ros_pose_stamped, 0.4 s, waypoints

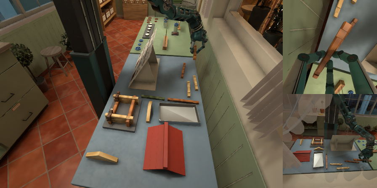R 505 331 149, 0 1 -100, -99 10 0, 21, tips 0 -22 153, 14 8 152, -15 9 151. Base. Camera 338 -671 666, -17 68 -71, 98 21 -3
pose: {position: {x: 0.5050, y: 0.3310, z: 0.1492}, orientation: {x: -0.671, y: 0.742, z: 0.003, w: 0.001}}
gripper: {position: 0.0206}
thumb: {thumb_x: 0.0000, thumb_y: -0.0222, thumb_z: 0.1528}
index: {index_x: 0.0137, index_y: 0.0079, index_z: 0.1522}
middle: {middle_x: -0.0153, middle_y: 0.0089, middle_z: 0.1512}
base: {forward: 0.0000, left: 0.0000, turn_left: 0.000}

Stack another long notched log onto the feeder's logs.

pose: {position: {x: 0.5012, y: 0.3237, z: 0.1482}, orientation: {x: -0.661, y: 0.750, z: 0.003, w: 0.001}}
gripper: {position: 0.0054}
thumb: {thumb_x: 0.0000, thumb_y: -0.0160, thumb_z: 0.1508}
index: {index_x: 0.0121, index_y: 0.0039, index_z: 0.1510}
middle: {middle_x: -0.0152, middle_y: 0.0053, middle_z: 0.1504}
base: {forward: 0.0001, left: 0.0000, turn_left: 0.000}
